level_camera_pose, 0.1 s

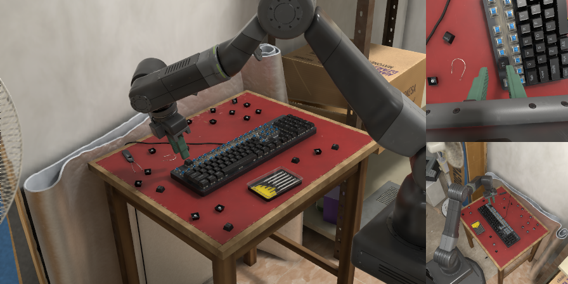R -113 648 1105, 22 96 16, 58 0 -82, 27. Base. Camera 710, -2 49 87, 100 5 0
R472662526522596516558500418027 B500500500

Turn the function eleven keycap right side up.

R466662526502600501545500411027
